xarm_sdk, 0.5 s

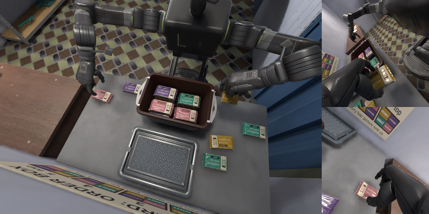R 511 -363 109, -5 1 -100, 99 -9 -5, 38, tips 15 10 125, 15 83 125, 6 43 74, -10 41 66, -21 39 59. L 431 205 175, 0 2 -100, 4 100 2, 35, tips 15 -13 125, 15 -80 125, 7 -45 63, -10 -42 56, -22 -42 51. Base. Camera 782 39 666, -40 -15 -90, -27 96 -4
right.set_servo_cartesian([511.1, -363.0, 108.6, -177.1, -0.1, 85.1])
right.set_gripper_position(339)
right.move_thumb(15.1, 10.0, 124.5)
right.move_index(15.1, 83.1, 125.3)
right.move_middle(6.3, 43.5, 74.3)
right.move_ring(-9.7, 40.6, 65.8)
right.move_little(-21.3, 38.7, 59.2)
left.set_servo_cartesian([430.6, 204.6, 175.2, 178.7, 0.1, 177.7])
left.set_gripper_position(307)
left.move_thumb(14.7, -12.9, 124.5)
left.move_index(14.6, -79.9, 125.3)
left.move_middle(6.6, -45.1, 62.8)
left.move_ring(-9.6, -42.0, 56.3)
left.move_little(-21.9, -41.5, 50.9)
base.move(0.0, 0.0, 0.0)

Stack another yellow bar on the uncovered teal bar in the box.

right.set_servo_cartesian([509.1, -391.5, 67.4, -177.0, -0.1, 84.6])
right.set_gripper_position(342)
right.move_thumb(15.1, 9.8, 124.5)
right.move_index(15.1, 82.4, 125.2)
right.move_middle(6.3, 43.5, 74.4)
right.move_ring(-9.7, 40.6, 65.7)
right.move_little(-20.9, 38.8, 59.0)
left.set_servo_cartesian([443.1, 130.4, 184.5, 177.4, 1.1, 133.3])
left.set_gripper_position(170)
left.move_thumb(16.3, -39.8, 119.4)
left.move_index(17.3, -52.5, 119.2)
left.move_middle(6.6, -45.1, 62.7)
left.move_ring(-9.8, -41.9, 56.5)
left.move_little(-21.5, -41.6, 50.7)
base.move(0.0, 0.1, 0.0)
